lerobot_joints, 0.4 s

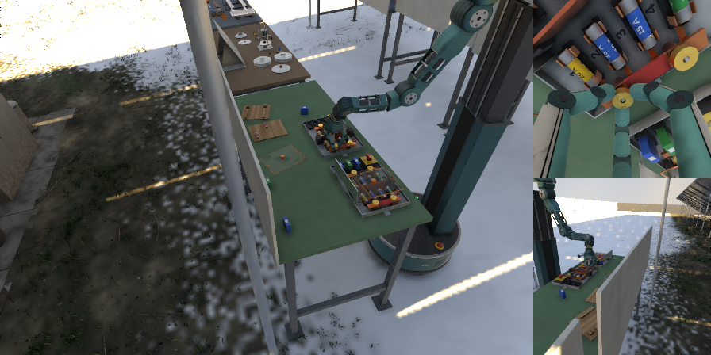R joints -4 23 68 -28 -73 -121, 536 -2 904, -8 10 -99, -62 77 12, 21, tips 0 -18 152, 17 10 152, -16 9 152. Torso joints 834. Base. Camera 791 1235 1890, 6 -72 -69, -100 0 -9
{"j1.pos": -3.9, "j2.pos": 23.4, "j3.pos": 68.1, "j4.pos": -27.7, "j5.pos": -73.1, "j6.pos": -121.1, "grip.pos": 14, "thumb_x.pos": 0.0, "thumb_y.pos": -18.2, "thumb_z.pos": 151.5, "index_x.pos": 16.5, "index_y.pos": 9.5, "index_z.pos": 151.7, "middle_x.pos": -16.2, "middle_y.pos": 9.4, "middle_z.pos": 151.9, "t1.pos": 834.4, "forward.pos": 0.0, "left.pos": 0.0, "turn_left.pos": 0.0}

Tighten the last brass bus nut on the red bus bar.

{"j1.pos": -5.1, "j2.pos": 30.0, "j3.pos": 57.0, "j4.pos": -32.3, "j5.pos": -93.7, "j6.pos": -78.8, "grip.pos": 4, "thumb_x.pos": 0.0, "thumb_y.pos": -11.9, "thumb_z.pos": 148.4, "index_x.pos": 7.4, "index_y.pos": 4.5, "index_z.pos": 146.6, "middle_x.pos": -4.6, "middle_y.pos": 2.8, "middle_z.pos": 145.3, "t1.pos": 834.4, "forward.pos": 0.0, "left.pos": 0.0, "turn_left.pos": 0.0}
